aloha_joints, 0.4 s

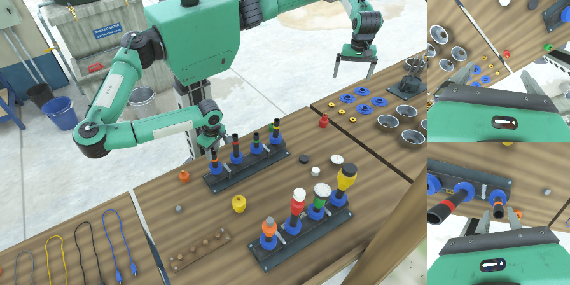R joints 76 43 -92 125 -104 89 -121, 429 -153 182, -4 -4 -100, 39 -92 2, 39. L joints 121 77 -121 112 96 -87 -14, 491 455 319, 0 0 -100, -73 -69 0, 108. Torso joints 777. Base. Camera 1093 -414 983, -64 26 -72, 48 87 -11
[2.120, 1.350, -2.106, 1.953, 1.675, -1.526, -0.244, 0.99, 1.325, 0.755, -1.614, 2.182, -1.810, 1.546, -2.104, 0.35, 0.777, 0.000, 0.000, 0.000]

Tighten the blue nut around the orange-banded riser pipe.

[2.120, 1.350, -2.106, 1.954, 1.675, -1.527, -0.243, 0.99, 1.325, 0.753, -1.614, 2.182, -1.811, 1.546, -2.102, 0.62, 0.777, 0.000, 0.000, 0.000]
